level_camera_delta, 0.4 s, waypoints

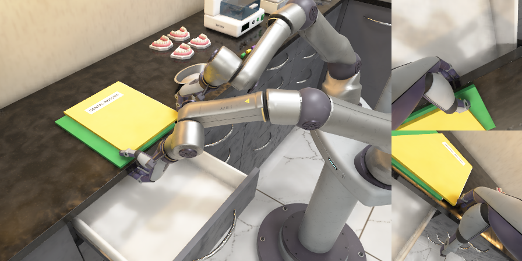R -1 654 811, 12 99 4, -77 7 63, 106, tips 16 -12 136, 28 114 138, 6 116 138, -18 116 134. L -190 694 642, -86 20 46, -18 -98 10, 56, tips 23 -15 137, 26 -87 138, 6 -88 138, -15 -89 134. Camera 1592, 0 66 75, 100 0 0

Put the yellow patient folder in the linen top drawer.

R524491476500499500500i500501500 L527492482500500500499t489499499i500500500m500500500r500500500
